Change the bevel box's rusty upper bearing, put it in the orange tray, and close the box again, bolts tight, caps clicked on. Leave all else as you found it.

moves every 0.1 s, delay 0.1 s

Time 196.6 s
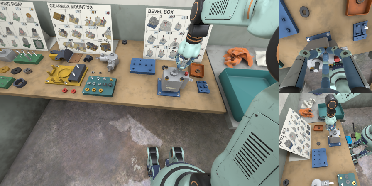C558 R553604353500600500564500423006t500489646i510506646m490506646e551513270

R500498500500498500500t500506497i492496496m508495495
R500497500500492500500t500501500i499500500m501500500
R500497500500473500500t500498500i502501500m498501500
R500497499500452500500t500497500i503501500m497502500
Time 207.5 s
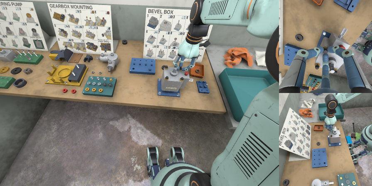C558 R553604353500600500475500403010t500487647i512507646m488507647e551513270

R499500500500548500500t500499500i496498500m504497500
R500500500500557500500t500504498i496498498m504497498
R500500500500559500500t500509495i489495494m509494494
R500501500500559500500t500514493i484492490m514491490
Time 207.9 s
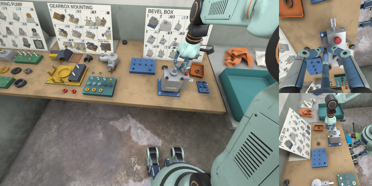C558 R553604353500600500414500449008t500488647i511505647m490506647e551513270

R500500500500560500500t500514493i484492490m514491490
R500500499500560500500
R500500499500560500500
R500499500500559500500
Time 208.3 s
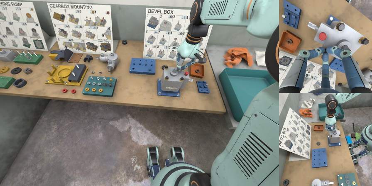C558 R553604353500600500406500535006t500489646i510506646m490506646e551513270

R499499500500559500500
R499500500500559500500
R500500500500560500500
R500499500501560500500
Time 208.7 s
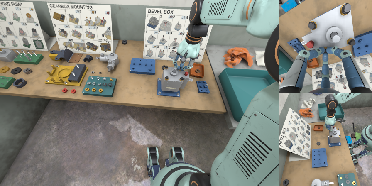C558 R553604353500600499469501595006t500489646i510506646m490506646e551513271

R499499500501559500500
R499500500500560501500
R500500500500560501500
R500499500500559500500
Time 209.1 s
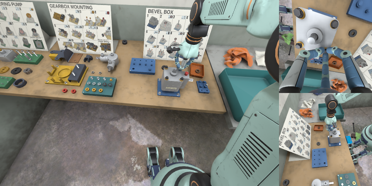C558 R553604353500600500544500590006t500489646i509506646m490506646e551513270

R500499500500560500500
R500500500500560500500
R500500500500559500500
R499500500500559500500t500512494i486490491m515491491
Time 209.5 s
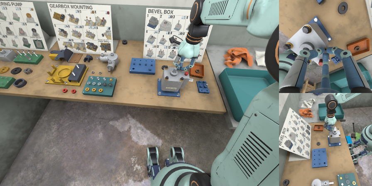C558 R553604353500600500599500511006t500489646i510506646m490506646e551513270

R500499500500560500500
R500499500500559500500
R500500500500555499500
R500500500500535499500
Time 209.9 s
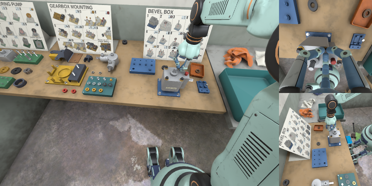C558 R553604353500600500578500438006t500489646i510506646m490506646e551513270

hold
hold
hold
R500498500500498500500t500506497i492495496m507495496
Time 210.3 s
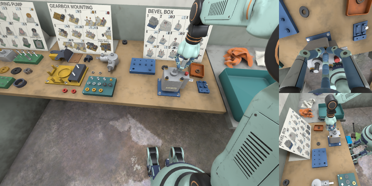C558 R553604353500600500564500423006t500489646i510506646m491506646e551513270

R500498500500493500500t500499500i499500500m501500500
R500497500500473500500t500498500i502501500m498501500
R500497500500452500500t500497500i503501500m498502500
R500498500500442500500
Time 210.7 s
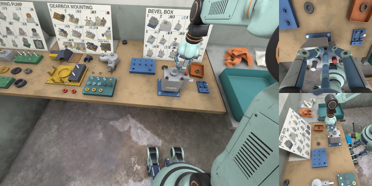C558 R553603353500600500589500454011t500486647i512507647m488507646e551513270

R500500500500440500500
R500500500500441500500m499500500
R500500500500441500500t500499500m499500500
R500500500499440500500i500501500m499500500
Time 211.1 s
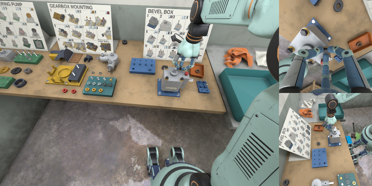C558 R553603353500600500592499539014t500485647i513507647m487508647e551513270

R500500500499440500500m499500500
R500500500500440500500
R500500500500440500500
R500500500500441500500
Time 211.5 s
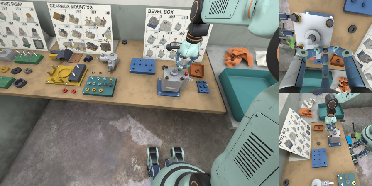C558 R553603353500600500526500597015t500484647i513508647m487508647e551513270

R500501500500441500500
R500500500500440500500
R500500500500440500500
R500500500500440500500
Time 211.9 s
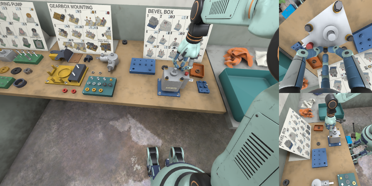C558 R553603353500600500451500587015t500484647i513508647m487508647e551513270

R500500500500440499500
R500500500500441499500
R500500500500441500500
R500500500500441500500i501500500
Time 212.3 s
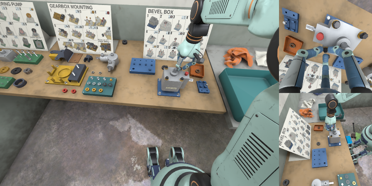C558 R553603353500600500400500505015t500484647i513508647m487508647e551513270

R500500500500441500500
R500500500500440499500
R500500500500440499500
R500502499500441500500
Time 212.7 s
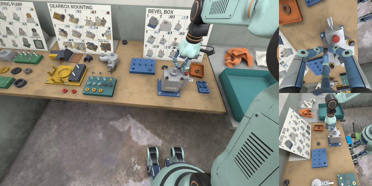C558 R553603353500600500434500425015t500484647i514508647m487508647e551513270

R500503500500445500500
R500502500500466500500
R500501500500488500500
hold
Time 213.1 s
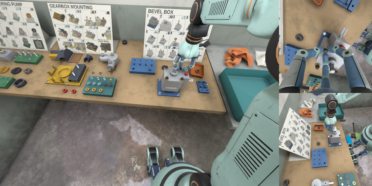C558 R553604353500600500481500402015t500484647i514508647m487508647e551513270

R500500500
Rt500505500i496497500m504498500
R499500500500502500500
R500500500500508500500t500505500i495497500m504497500
R500500500500527500500t500500499i499500500m505497500
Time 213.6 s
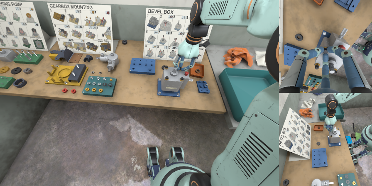C558 R553604353500600500478500402010t500487647i512506647m489506647e551513270

R500500500500547500500t500504498i496498498m504498498
R500500500500556500500t500509496i489494494m509494494
R500500500500558500500t500514494i483491490m514491490
R500500500500558500500t500514493i482491489m515490489
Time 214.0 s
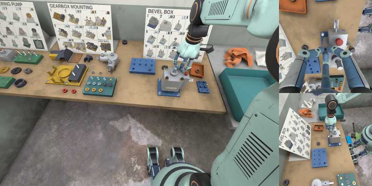C558 R553604353500600500421500438007t500488647i511505647m491506647e551513270

R500500500500558500500
R500500500500557500500
R500500500500558500500
R499500499500558500500
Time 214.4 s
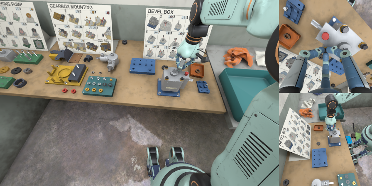C558 R553604353500600500402500520006t500489647i510505647m491506646e551513270

R499500499500558501500
R500500500500558501500
R500499500500557500500
R499499500500557500500
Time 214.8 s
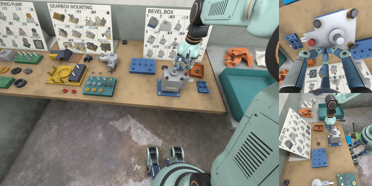C558 R553604353500600500453500588006t500489647i509506647m490506646e551513270

R499500500500558500500
R500500500500558500500
R500500500500558500500i485490490
R499500500500557500500
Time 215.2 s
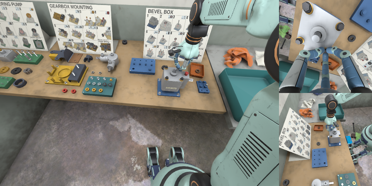C558 R553604353500600500537500593006t500489647i509506647m490506646e551513271

R499500500501556500500
R499499500501547500500
R499499500500539500500
R499500500500533500500
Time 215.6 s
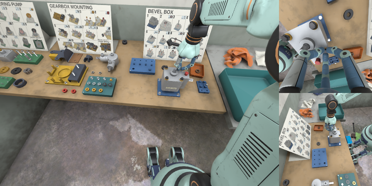C558 R553604353500600500591500542006t500489647i510506647m490506646e551513270

R499500500500532500500
R499499500500532500500
R500499500500533500500m515488489
R500499500500533500500
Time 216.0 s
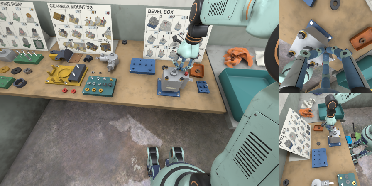C558 R553604353500600500600500495007t500489647i511505647m491507646e551513270

R500499500501533500500i482492489m514487490
R500500500501533500500t500509496i486496493m508489494
R500500501500533500500t500510495i485496492m508488493
R500499501500532500500t500511494i482496491m509486492
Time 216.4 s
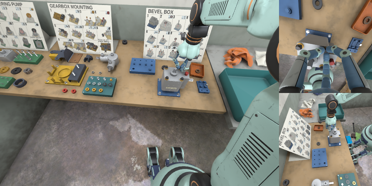C558 R553604353500600500585500448008t500488647i512503647m492508646e551513270

R500500500500530500500t500513493i480496490m511484490
R499500499500519500500t500513493i481497490m512482489
Ri481498490m512481489
Ri480499490
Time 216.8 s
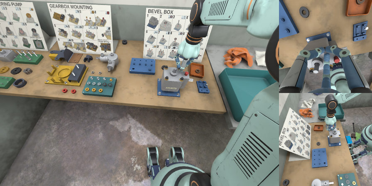C558 R553604353500600500562500422007t500489647i511502646m492510646e551513270

Ri480500490m511480489
Rt500510495i487496493m511488492
R499498499500498500500t500503499i495500498m503495498
R499497499500494500500t500499500i501501500m499500500
R499497499500483500500t500497500i502502500m497501500
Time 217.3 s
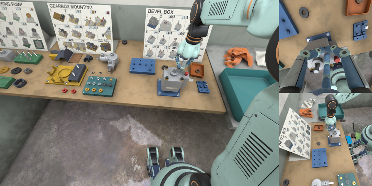C558 R553604353500600500565500424010t500487647i513502647m492511647e551513270

R499498500500471500500t500497500i502502500m496501500
R500501500500466500500t500498500
R500503500500469500500i501501500
R500502500500480500500i500503500m499498500
